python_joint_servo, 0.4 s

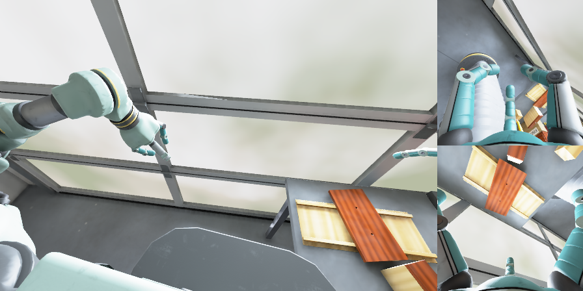R joints 112 72 -107 100 135 -114 -36, 436 -457 1125, 0 1 -100, -19 98 1, 142, tips 0 -104 131, 89 51 133, -90 52 133. L joints 72 66 -59 135 119 -111 -83, 406 270 1110, 28 -14 -95, 95 -8 29, 43, tips 0 30 147, 26 -15 147, -26 -15 147. Torso joints 474. Base. Head 13 47. Camera 102 18 1509, 66 16 -73, 23 -97 0
right.servo_j([1.962, 1.263, -1.869, 1.746, 2.355, -1.984, -0.635])
right.gripper.move(0.142)
right.move_thumb(0.000, -0.104, 0.131)
right.move_index(0.089, 0.051, 0.133)
right.move_middle(-0.090, 0.052, 0.133)
left.servo_j([1.257, 1.155, -1.034, 2.361, 2.082, -1.939, -1.457])
left.gripper.move(0.043)
left.move_thumb(0.000, 0.030, 0.147)
left.move_index(0.026, -0.015, 0.147)
left.move_middle(-0.026, -0.015, 0.147)
torso.move(0.474)
base.move(0.000, 0.000, 0.000)
head.move(0.233, 0.820)

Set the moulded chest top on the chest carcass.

right.servo_j([1.580, 1.166, -1.749, 1.586, 2.075, -1.670, -1.661])
right.move_thumb(0.000, -0.098, 0.135)
right.move_index(0.082, 0.047, 0.138)
right.move_middle(-0.083, 0.048, 0.137)
left.servo_j([1.061, 1.159, -1.037, 2.373, 1.844, -1.817, -1.530])
left.move_thumb(0.000, 0.029, 0.146)
left.move_middle(-0.026, -0.015, 0.146)
